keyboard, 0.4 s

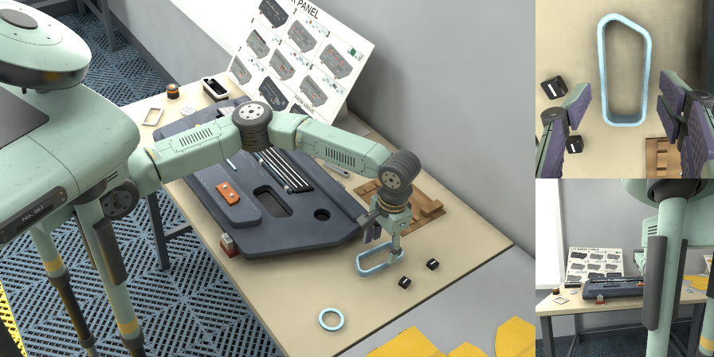R 273 1029 844, 0 100 0, -47 0 88, 66. Base. Camera 1903, 0 69 72, 100 0 0

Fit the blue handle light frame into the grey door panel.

> f6
